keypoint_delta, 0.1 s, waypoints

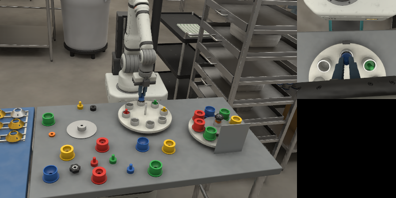R 44 817 1383, -4 99 13, 95 0 31, 11. Base. Camera 912, 5 52 85, 100 -10 0

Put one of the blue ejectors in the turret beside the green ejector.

R500513499507500503489500497 B500500500
